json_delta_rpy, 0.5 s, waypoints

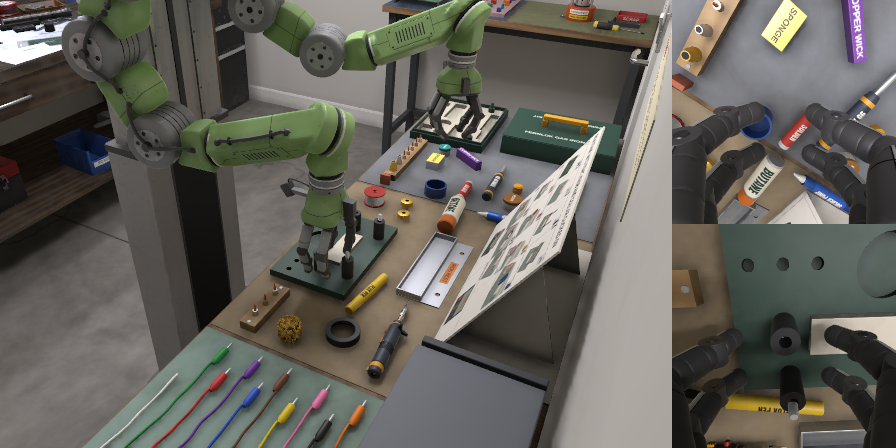R 368 -137 911, 0 3 -100, -2 100 3, 61, tips 18 -39 147, 18 39 147, -18 39 147, -18 -39 147. L 431 315 995, 0 0 -100, 79 61 0, 30, tips 18 23 147, 18 -23 147, -18 -23 147, -18 23 146. Base. Camera 792 -871 1551, -40 73 -56, 87 49 1

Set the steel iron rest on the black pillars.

{"right": {"position": {"x": 18.3, "y": 15.5, "z": 34.0}, "rotation": {"roll": 0.1, "pitch": -0.2, "yaw": -10.9}, "thumb": {"thumb_x": 0.0, "thumb_y": -0.2, "thumb_z": 0.0}, "index": {"index_x": 0.0, "index_y": -0.3, "index_z": 0.0}, "middle": {"middle_x": 0.0, "middle_y": 0.4, "middle_z": 0.0}, "ring": {"ring_x": 0.0, "ring_y": -0.4, "ring_z": 0.0}}, "left": {"thumb": {"thumb_x": 0.0, "thumb_y": 0.1, "thumb_z": 0.0}, "middle": {"middle_x": 0.0, "middle_y": 0.5, "middle_z": -0.8}, "ring": {"ring_x": 0.0, "ring_y": -0.4, "ring_z": -0.3}}, "base": {"forward": 0.0, "left": -0.1, "turn_left": 0.0}}
